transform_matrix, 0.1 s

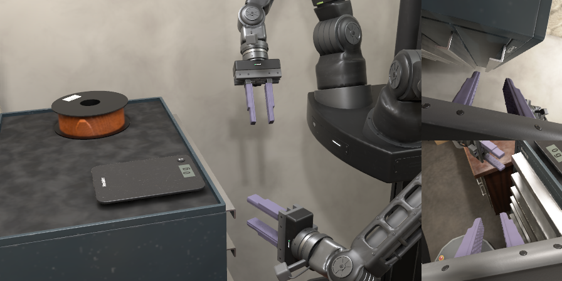R 373 50 173, 11 63 -77, 99 -16 0, 32. L 472 286 65, 35 -94 0, 0 0 100, 44. Camera 815 1257 665, -23 -89 -39, -97 26 -2
right matrix: 0.121 0.987 0.106 0.373 0.757 -0.160 0.634 0.050 0.643 0.003 -0.766 0.173; gripper: 0.032
left matrix: 0.938 0.002 0.346 0.472 0.346 0.000 -0.938 0.286 -0.002 1.000 -0.001 0.065; gripper: 0.044

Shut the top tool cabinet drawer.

right matrix: 0.120 0.987 0.107 0.374 0.757 -0.160 0.634 0.050 0.643 0.005 -0.766 0.173
left matrix: 0.940 0.001 0.342 0.454 0.342 0.002 -0.940 0.299 -0.002 1.000 0.002 0.065
